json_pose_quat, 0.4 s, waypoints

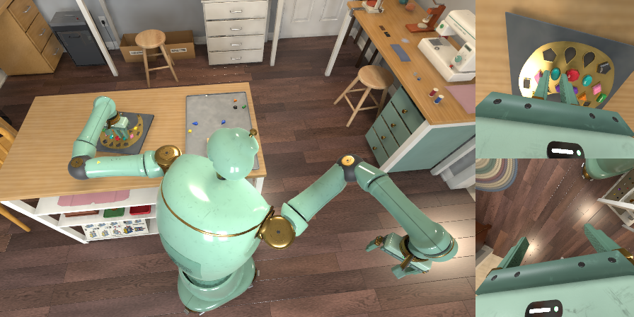R 258 -565 193, 0 0 -100, 0 100 0, 110. L 173 631 43, 1 1 -100, -45 89 0, 21. Base. Camera -139 -261 1009, 45 30 -84, 56 -83 0
{"right": {"position": [0.258, -0.565, 0.193], "rotation": [0.002, 0.000, -1.000, 0.000], "gripper": 0.110}, "left": {"position": [0.173, 0.631, 0.043], "rotation": [0.006, -0.232, 0.973, 0.003], "gripper": 0.021}, "base": [0.000, 0.000, 0.000]}

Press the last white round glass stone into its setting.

{"left": {"position": [0.306, 0.590, 0.060], "rotation": [0.006, -0.253, 0.967, 0.001], "gripper": 0.024}}
